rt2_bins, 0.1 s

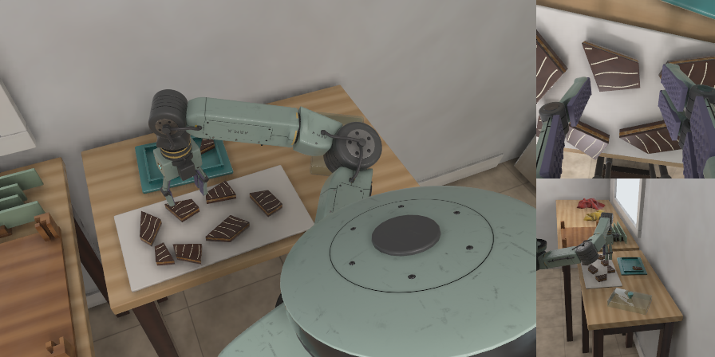R 663 16 79, 1 -1 -100, -2 -100 1, 65. Base. Camera 62 224 888, 51 -37 -78, -58 -82 2

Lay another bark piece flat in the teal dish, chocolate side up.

0 126 130 126 128 128 132 116 128 128 128
